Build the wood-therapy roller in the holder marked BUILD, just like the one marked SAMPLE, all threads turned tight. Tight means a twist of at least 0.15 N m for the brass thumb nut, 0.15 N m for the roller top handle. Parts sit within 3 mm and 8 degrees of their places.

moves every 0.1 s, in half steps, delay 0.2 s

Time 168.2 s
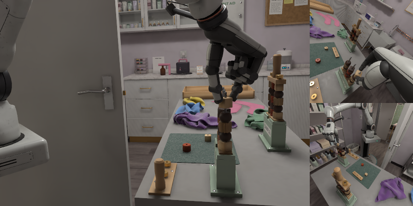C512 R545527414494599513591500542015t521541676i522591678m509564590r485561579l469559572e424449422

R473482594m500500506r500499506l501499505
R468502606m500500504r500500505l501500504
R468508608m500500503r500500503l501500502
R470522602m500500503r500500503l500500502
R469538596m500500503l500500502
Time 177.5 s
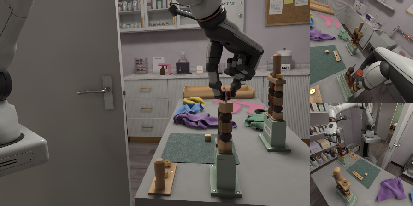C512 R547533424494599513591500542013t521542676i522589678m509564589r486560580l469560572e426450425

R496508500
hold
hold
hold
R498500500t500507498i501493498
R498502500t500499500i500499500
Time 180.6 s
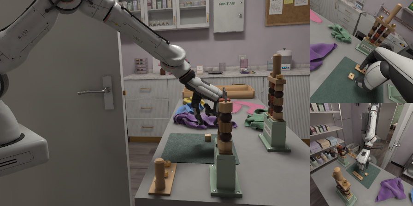C512 R552579506502599513598501481020t522538676i522596678m509561605r486557594l469556584e435461465

R500518504
R500508498
R498506498
R498504498
hold
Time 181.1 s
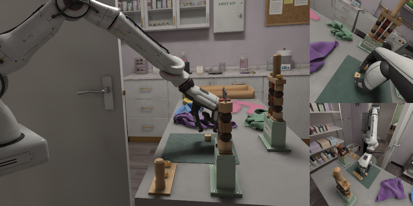C512 R552583507503599514598500478020t522538676i522596678m509561605r486557594l469556584e437464467

hold
hold
hold
R498498498
R498498496
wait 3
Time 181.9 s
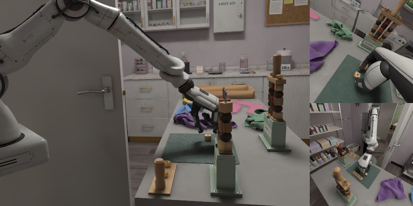C512 R552584507503599514598500478020t522538676i522596678m509561605r486557594l469556584e437464467

R498512500
R498528498
R498534498
R498524500
R498512500
hold
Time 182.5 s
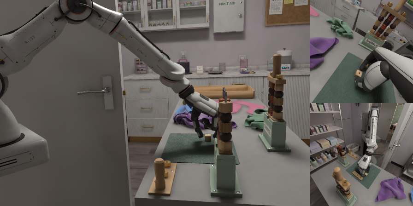C512 R552590507503599514598500478020t522538676i522596678m509561605r486557594l469556584e439467468

hold
hold
Rt500504501i500495500
Rt499509500i500489500
Rt499511500i500489500
Rt500504499i500496499m500500499r500500499
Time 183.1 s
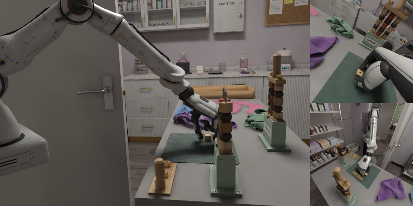C512 R552591507503599514598500478014t522541677i522592678m509562605r486557594l469556584e439467468

Rt501508498i501493497m500500496r500500496l501500497
Rt502513496i502487495m500499495l501501496
R498480498500498500500t502514496m500500495r500500496
R498448498500496500500i502487496m500500495r500500496l501501496
R499422482500492500500m500500495r500500496
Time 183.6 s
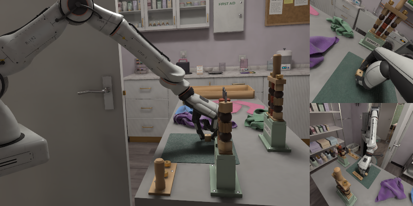C512 R552590507503599514598500479008t521545676i522587677m509561601r486557590l470556581e439466467

R498414456500486500500m500500496r500501496l501501497
R498414436500482500500m500500496r500501496l500501497
R498414430500480500500m500500496r500501496l500501497
R496414430500480502500
R496414430500482502500t501513496m500501496r499501497l500501497
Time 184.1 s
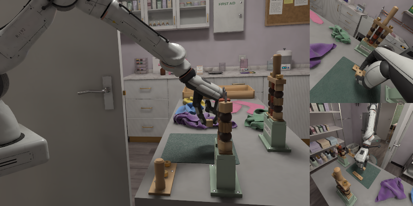C512 R551567495502599514600499492008t522545676i522587677m509562594r487558584l470558576e430454457

R498414430500482502500
R498414430500480502500
R498412430500480502500m500501498r500502499l500501499
R496412430500480502500
R496412430500480502500
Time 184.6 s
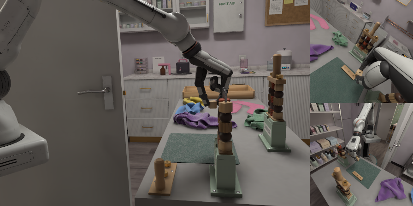C512 R550544477499599513600499510009t522545676i522587677m509563590r486559580l469559573e422446446

R496414430500482502500r499502499
R498420426502482502500
R497430416502480502500
R497450408500480502500
R495472404500482502500
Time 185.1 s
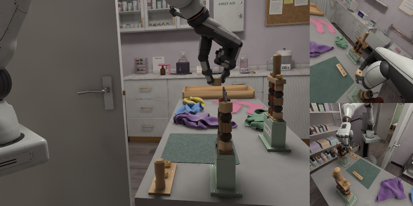C512 R549523457497599513596499528009t522545676i522587677m509564589r485561579l469560572e419444438

R495490408500484502500
R496496422500488502500
R497502450500490502500
R497508476500494500500
R498512494500498500500
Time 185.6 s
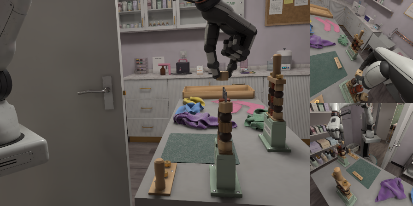C512 R548519435494599513591500541009t522545676i522587677m509564589r485561579l469560572e423447430

R496508500
R498504500
hold
hold
hold
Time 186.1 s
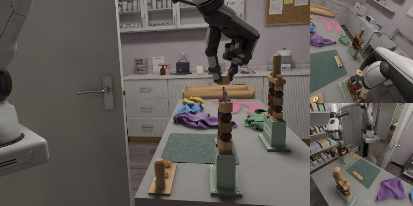C512 R549521434494599513591500542009t522545676i522587677m509564589r485561579l469560572e424448429

hold
hold
R496498502
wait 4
R500502498
R502506498
R500508498
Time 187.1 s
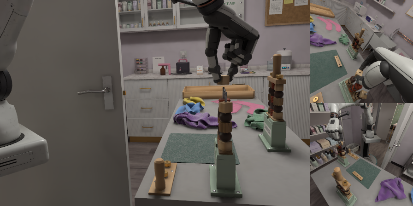C512 R549522434494599513591500542009t522545676i522587677m509564589r485561579l469560572e424448429

R498506500
R496506500
R496506502
R498506500
R498504500
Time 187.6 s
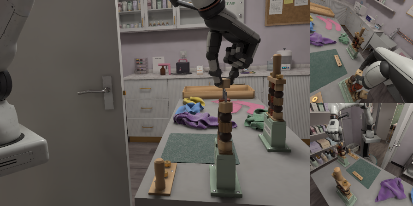C512 R549524434494599513591500542009t522545676i522587677m509564589r485561579l469560572e425448429

R498502500
hold
hold
R496516500
R496534500
R496540500
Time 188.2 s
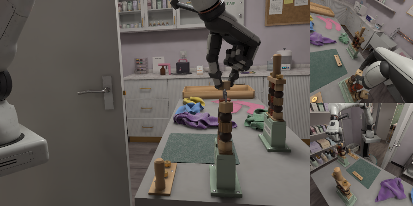C512 R549526434494599513591500542009t522545676i522587677m509564589r485561579l469560572e425449429

R498534500
R498524500
R498514500
hold
hold
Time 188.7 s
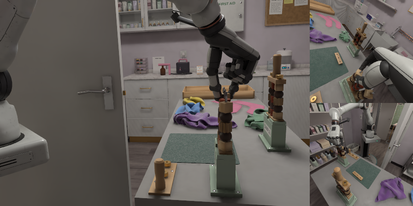C512 R549535434494599513591500542009t522545676i522587677m509564589r485561579l469560572e426450429

hold
hold
R496500500t500510498i501491498
R496504500t500503499i500497499
Rt500499500i500501500
R498494500t500499500i500501500
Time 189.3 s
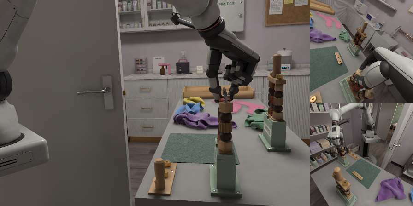C512 R549536434494599513591500542009t521545676i522588678m509564589r485561579l469560572e426450429

R498464500t500498500i500502500
R498432502t500498500i500502500
R501412514498506500500t500494500i500506500m500499502r500499502l500499502
R506418532496512500500t500491500i500508500m500500503r500500505l500500504
R514454565496516500500i499507500m500498510r500499506l500498505
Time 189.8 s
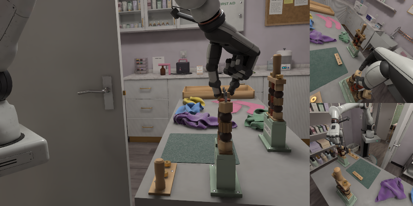C512 R549527434495599513591500541014t521542676i522590678m509564589r485561579l469560572e424448430

R521496591496520500500i499505500m499501510r501495506l501497508
R521540593494520498500m500500509r500496506l501498505
R516566579494520498500m500500503r500500505
R514584567496520498500m500500503r500501505l501500502
R513590561496520496500m500500503r500500503
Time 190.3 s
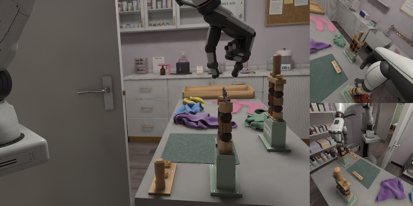C512 R555524453496599509597502525027t521534676i521600678m509563600r486556589l469557581e424447439

R511592559496520496500r500500503l500500502
R509592560494520496500m500500503r500500502l500499502
R509594558494520496500r500500501
R511594559496520498500l501499501
R511594559496520498500
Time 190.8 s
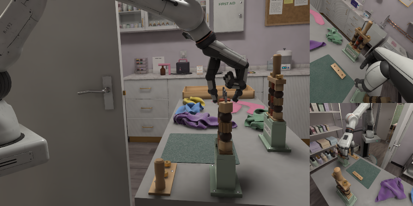C512 R559548469498600506600502506027t521533676i521600678m509562604r486557594l469556584e431453448

R511592557494520496500
R511590555494520496500
R511584551496518498500
R506576540496516498500
R503562524496512498500
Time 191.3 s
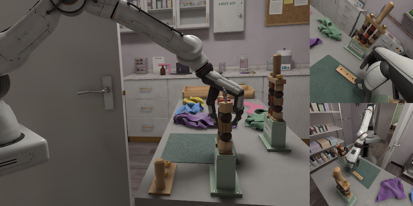C512 R564573485499600502599501486027t521533676i521600678m509562605r486557594l470556584e441466459

R501542512498508498500
R498526502
R496512500
R498504500
R498500500
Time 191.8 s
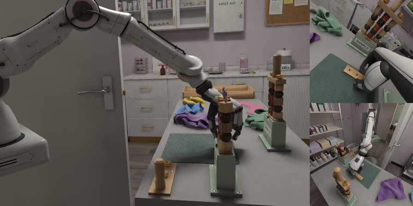C512 R565586489499600500598501478027t521533676i521600678m509562605r486557594l470556584e445473463

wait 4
R498498498
hold
R500498498
hold
hold
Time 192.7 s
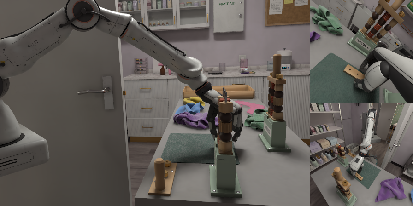C512 R565586489500600500598500478027t521533676i521600678m509562605r486557594l470556584e445473463

hold
R498500498
R498504498
R498508498
R498510500
R498508500
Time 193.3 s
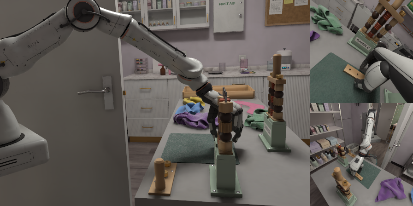C512 R565588489500600500598500478027t521533676i521600678m509562605r486557594l470556584e446473463

R498508500
R498508500
R498508500
R498506500
R498508498
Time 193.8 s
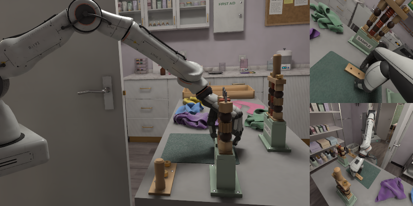C512 R565591489500600500598500478027t521533676i521600678m509562605r486557594l470556584e446475464

R498508498
R498508500
R498498500
hold
Rt500500501
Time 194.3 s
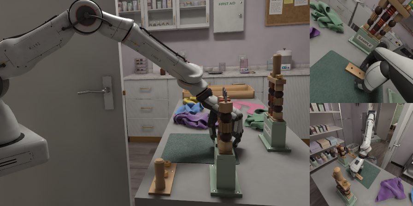C512 R565592489499600500598501478027t521534676i521600678m509562605r486557594l470556584e447476464

hold
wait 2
R498498498500500498500t500505500i500496500
Rt500510500i500491501
Rt500512499i500489500
R498498500t501502499i501498499
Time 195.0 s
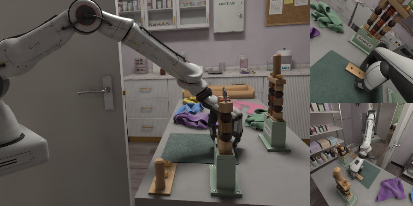C512 R565592489500600500598500479021t521538677i521598678m509562605r486557594l470556584e447475464

R496494500t500501499i501496498m500500498r500500497l500500498
R498484500t501506498i501494498m500500496r500500496l501500496
R500458494t500510498i500492499m500500495r500500496
R501434486t501511498i501492499m500500495r500500496l501501496
R504416466t501511498i501491498m500500496r500500496
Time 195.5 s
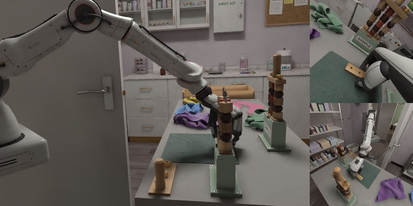C512 R565588489500600500598500478014t522543676i522594678m509562601r486557590l470556581e446473463

R507414448t501511498i501489498m500500496r500501496l500501497
R511412437500500500500t501511497i501488497m500500496r500501497l500501497
R509412437t501513497i502487497m500500496r499501497
R509412437t501514496i502486496m500500497r499501497l500501498
R509412437500498500500t501515496i502485496m500501497l500501498
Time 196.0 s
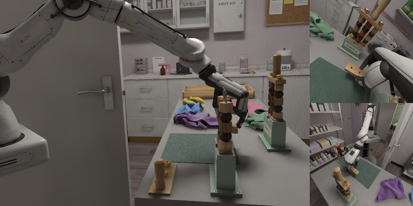C512 R567563474501600500598499479013t522544676i522594678m510563594r486558584l470558576e440463456

R509412439t501516496i502484496r500502497l500501498
R509414439t501517495i502483495m500501498l500501498
R509414439
R509414437t502517495m500500498r500502498l500500499
R509410437
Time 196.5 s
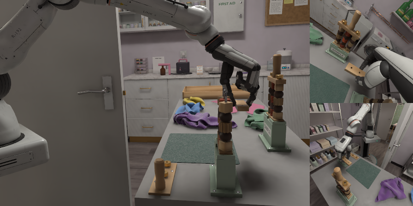C512 R570542459501600500598499480014t521544676i521593678m510564591r486560581l469559573e435457448

R507414438
R498418434498498500500
R484426431
R460444428
R436466429
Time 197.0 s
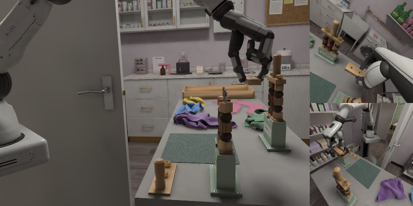C512 R570520441501600500598499481013t522544676i521593678m510564590r486561580l468559573e432453441

R426484436500498500500
R427496442
R446514459500500502500
R467528476
R486528493
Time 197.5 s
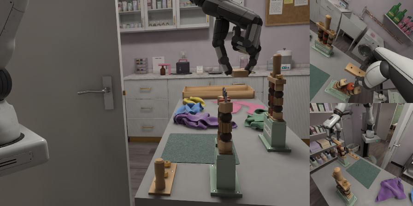C512 R553517424502600500598498481013t522544676i521593678m510564590r486561580l468559573e416442436

R494518498
R498508500
R498506500
R498502502
hold
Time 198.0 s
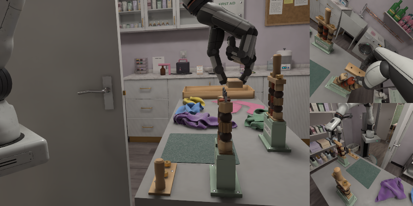C512 R551522423501600500598499481013t522544676i521593678m510564590r486561580l468559573e416442435

hold
hold
R480498501500502500500
R466500504500504500500
R470500504
R480502503500502500500
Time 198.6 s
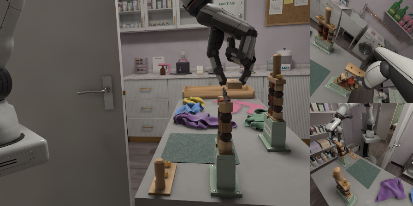C512 R549523424500600500598499480013t522544676i521593678m510564590r486561580l468559573e413441436

hold
hold
R498498500
hold
hold
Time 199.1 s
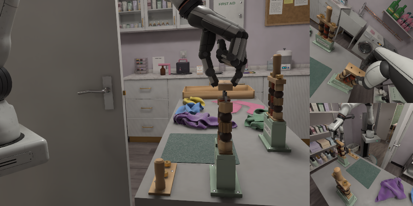C512 R546523424501600500598499479013t522544676i521593678m510564590r486561580l468559573e411440436

R498502500
R498506500
R496508500t501518495i503484496m500500499l501501499
R496508500
R498508500
R498510500
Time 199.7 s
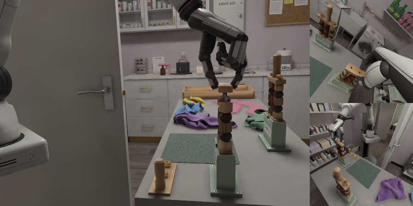C512 R546525424501600500598499479013t522544676i522593678m510564589r486561580l469560572e411440436

R498510500
R496508500
R496508500
R498508500
R498510500
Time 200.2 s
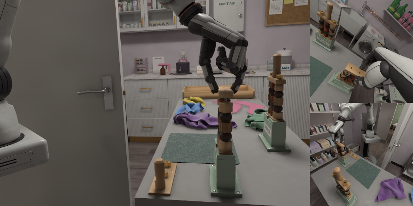C512 R546528424501600500598499479013t521544676i522594678m510564589r486561580l469560572e412440436

R496508502
R496508502
R498508500
R498508500
R498498500
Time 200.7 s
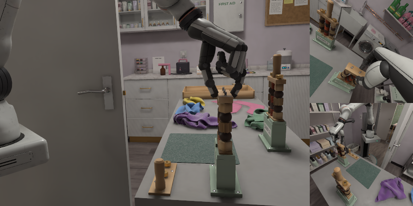C512 R546531424501600500598499479013t521544676i522593678m510564589r486561580l469560572e412441436

hold
hold
hold
hold
hold
Rt502513496i501488497
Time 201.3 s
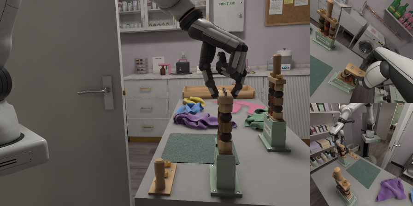C512 R546531424501600500598499479013t521544676i522594678m510564589r486561580l469560572e412441436

Rt500505499i500496499
Rt500499500i500501500
Rt500499500
Rt500498500i501501500
Rt500498500i500502500
Ri500502500
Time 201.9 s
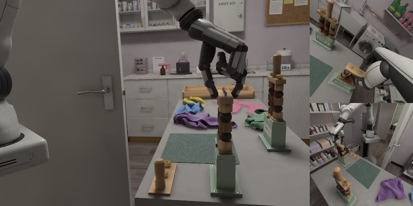C512 R546531424501600500598499479017t521542676i522596678m510564589r486561580l469560572e412441436

hold
Rt500497500i500499500m500498507r500497504l501498505
Ri500498500m499499508r500498504l500498504
R496492500m499501510r500497509l501497508
R496464500m500500504r500499506l500499505
R494436502m500500503l500500504
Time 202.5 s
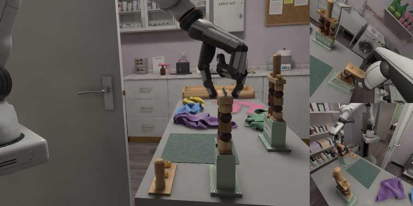C512 R546530424500600500598500479020t521538676i522596678m509563598r486558587l469557579e412441436

R469434520500504500500m500500503r500500503l500500502
R438458537500506500500r500500503l501500502
R422500546498506498500m500500503l501500502
R421540548498506500500m500500503r500500503l501500502
R428570546500506502500m500500503l500499502
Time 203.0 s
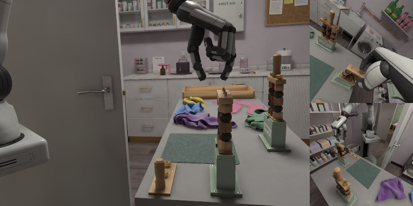C512 R535520431502600499597498475020t521538676i522596678m509563601r486558591l470557582e400436439

R436582540500504500500m500500503r500499502
R438586537500504500500l500499501
R438586537500506502500
R440582537500506500500
R442586535500506500500
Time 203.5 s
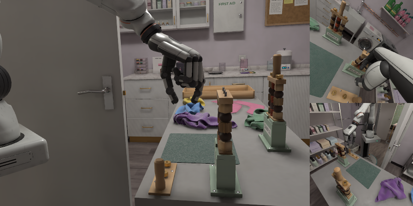C512 R518541442503600499595497470020t521538676i522596678m509562605r486557594l469555585e390433441

R452590529502506500500
R463596522502506500500
R477600513500506500500
R490598507500506500500
R496586500
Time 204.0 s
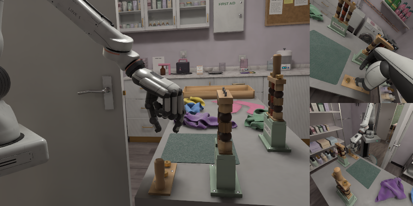C512 R507567449503600498594496465020t521538676i522596678m509562605r486557594l469555585e397435444

R498568498502504500500
R498544498
R500526500
R500512500
hold
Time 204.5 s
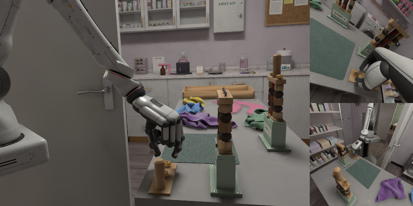C512 R507584450503600499593497463020t521538676i522596678m509562605r486557594l469555585e410440447

R500498498
R498498498
hold
hold
hold
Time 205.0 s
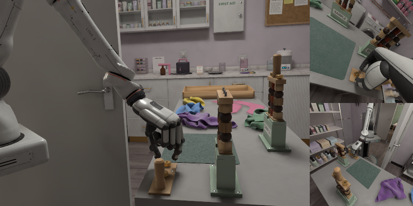C512 R507585449503600499593497463020t521538676i522596678m509562605r486557594l469555585e410440447

R500502500
R500508500
R498510500
R498510500
R498510500
R500510500
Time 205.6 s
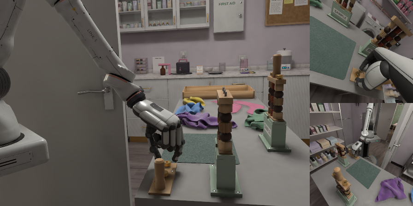C512 R507587450503600499593497462020t521538676i522596678m509562605r486557594l469555585e412441447

R500508500
R498510500
R498510500
R498510498
R498508498
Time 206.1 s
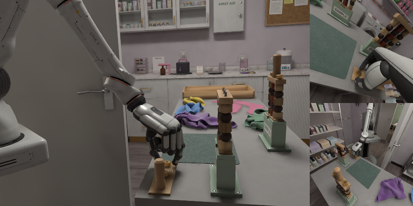C512 R507590450503600499593497463020t521538676i522596678m509562605r486557594l469555585e415442448

R498498500i499500500
hold
hold
hold
hold
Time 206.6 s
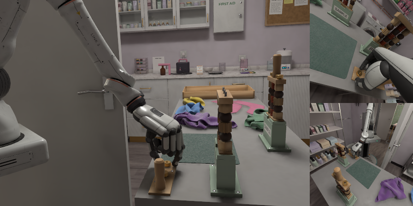C512 R507590450503600499593497463020t521538676i521596678m509562605r486557594l469555585e415442448

hold
R498500498498500498500t501501500i500498500
Rt500507500i500492500
R498500498t501508500i501491500
Rt500504500i500495499m500500499r500500499l501500499
Rt501507498i501494498m500500496r500500496l501501496
R500500500t501509497i501493497m500499495
